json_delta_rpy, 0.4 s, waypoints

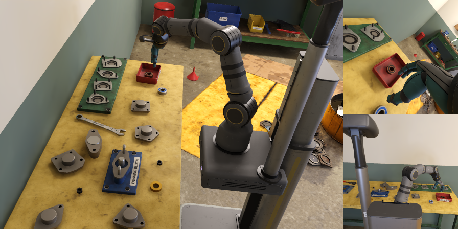R 404 -337 116, 1 19 -98, 6 -98 -19, 54, tips 12 6 105, 20 72 106, 5 73 105. Base. Camera 350 1052 836, -3 -81 -58, -99 -4 11

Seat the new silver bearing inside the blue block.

{"arm": {"position": {"x": -46.1, "y": 54.7, "z": 10.7}, "rotation": {"roll": -9.0, "pitch": 1.5, "yaw": -30.7}, "grip": 0.68, "thumb": {"thumb_x": 0.1, "thumb_y": 0.1, "thumb_z": 0.0}, "index": {"index_x": 0.0, "index_y": 0.2, "index_z": 0.0}, "middle": {"middle_x": 0.0, "middle_y": 0.1, "middle_z": -0.1}}, "base": {"forward": 0.0, "left": -0.2, "turn_left": 0.0}}
